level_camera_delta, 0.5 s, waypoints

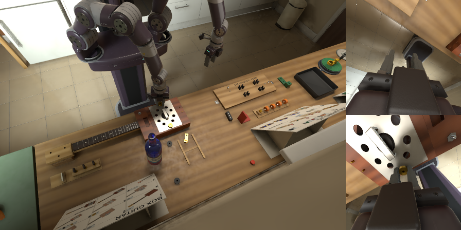R -31 869 585, 0 100 0, -100 0 -2, 23. L 255 759 808, -1 100 1, -73 0 -69, 48. Base. Camera 948, 4 86 50, 100 -5 0

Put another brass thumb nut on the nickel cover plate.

R501502498500639499477 L500500500 B500500500
